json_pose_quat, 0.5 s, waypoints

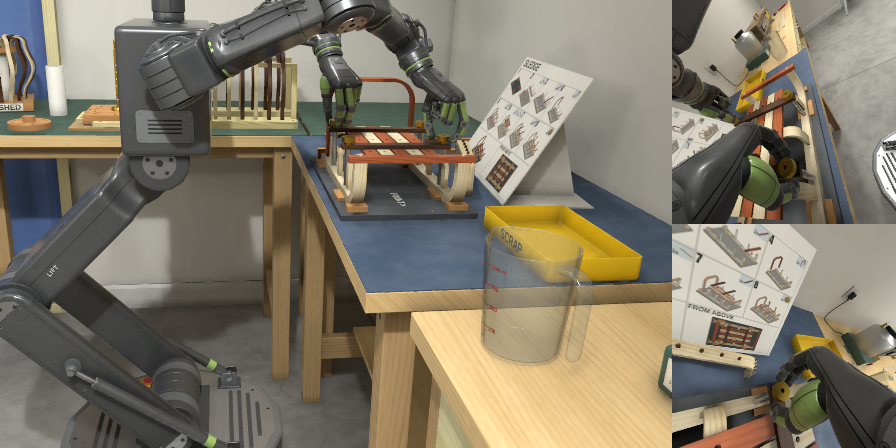R 571 -102 975, -1 0 -100, 78 -62 0, 31, tips 15 24 124, 24 70 125, 6 70 125, -10 42 59, -21 40 53. L 371 63 975, 0 1 -100, -37 93 0, 34, tips 15 -23 124, 24 -72 125, 6 -71 125, -10 -40 61, -22 -40 55. Base. Camera 120 -1477 1264, 16 93 -33, 99 -16 4
{"right": {"position": [0.571, -0.102, 0.975], "rotation": [0.000, 0.900, 0.435, -0.004], "gripper": 0.031, "thumb": [0.015, 0.024, 0.124], "index": [0.024, 0.070, 0.125], "middle": [0.006, 0.070, 0.125], "ring": [-0.010, 0.042, 0.059], "little": [-0.021, 0.040, 0.053]}, "left": {"position": [0.371, 0.063, 0.975], "rotation": [0.002, -0.187, 0.982, 0.003], "gripper": 0.034, "thumb": [0.015, -0.023, 0.124], "index": [0.024, -0.072, 0.125], "middle": [0.006, -0.071, 0.125], "ring": [-0.010, -0.040, 0.061], "little": [-0.022, -0.040, 0.055]}, "base": [0.000, 0.000, 0.000]}

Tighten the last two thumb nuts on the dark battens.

{"right": {"position": [0.571, -0.104, 0.974], "rotation": [-0.003, 0.640, 0.769, -0.001], "gripper": 0.032, "thumb": [0.015, 0.023, 0.124], "ring": [-0.010, 0.040, 0.065], "little": [-0.021, 0.039, 0.058]}, "left": {"position": [0.371, 0.061, 0.975], "rotation": [-0.002, -0.581, 0.814, 0.002], "thumb": [0.016, -0.023, 0.124], "index": [0.023, -0.072, 0.125], "middle": [0.007, -0.071, 0.125], "ring": [-0.010, -0.040, 0.066], "little": [-0.021, -0.039, 0.059]}}
